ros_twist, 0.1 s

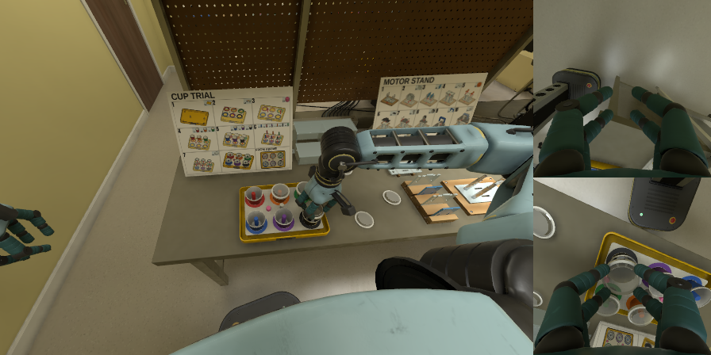R 322 -233 106, 0 0 -100, -17 98 0, 30, tips 19 -23 131, 19 23 131, -19 24 131, -19 -24 131. L 409 420 161, 0 0 -100, 98 17 0, 24, tips 19 20 131, 19 -20 131, -19 -20 131, -19 20 131. Base. Head -18 52. Camera 124 -23 568, 58 -19 -79, -31 -95 0

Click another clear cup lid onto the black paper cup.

right_twist: {linear: {x: -0.002, y: 0.001, z: -0.027}, angular: {x: 0.00, y: 0.00, z: 0.00}}
right_gripper: {position: 0.016}
right_thumb: {thumb_x: 0.000, thumb_y: 0.000, thumb_z: 0.000}
right_index: {index_x: 0.000, index_y: 0.000, index_z: 0.000}
right_middle: {middle_x: 0.000, middle_y: 0.000, middle_z: 0.000}
right_ring: {ring_x: 0.000, ring_y: 0.000, ring_z: 0.000}
left_twist: {linear: {x: 0.000, y: 0.000, z: 0.000}, angular: {x: 0.00, y: 0.00, z: 0.00}}
left_gripper: {position: 0.024}
left_thumb: {thumb_x: 0.000, thumb_y: 0.000, thumb_z: 0.000}
left_index: {index_x: 0.000, index_y: 0.000, index_z: 0.000}
left_middle: {middle_x: 0.000, middle_y: 0.000, middle_z: 0.000}
left_ring: {ring_x: 0.000, ring_y: 0.000, ring_z: 0.000}
cmd_vel: {linear: {x: 0.000, y: 0.000}, angular: {z: 0.00}}
head: {pan: 0.00, tilt: 0.00}
